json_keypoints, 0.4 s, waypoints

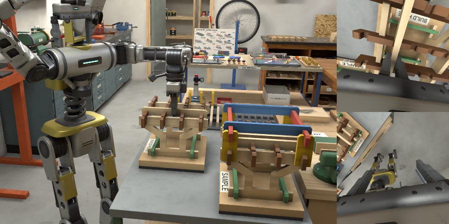R 300 -200 491, 0 0 -100, 0 -100 0, 110. L 478 104 215, 0 0 -100, -55 83 0, 11. Base. Camera 1329 -901 661, -62 71 -32, 75 66 1
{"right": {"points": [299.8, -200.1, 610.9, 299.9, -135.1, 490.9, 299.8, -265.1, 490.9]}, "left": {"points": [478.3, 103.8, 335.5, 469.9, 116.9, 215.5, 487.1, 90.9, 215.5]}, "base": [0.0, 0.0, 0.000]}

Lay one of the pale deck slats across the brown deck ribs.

{"right": {"points": [300.3, -199.7, 610.6, 300.5, -134.7, 490.6, 300.4, -264.7, 490.7]}, "left": {"points": [478.6, 103.2, 335.4, 466.9, 122.8, 215.4, 491.8, 85.1, 215.3]}}
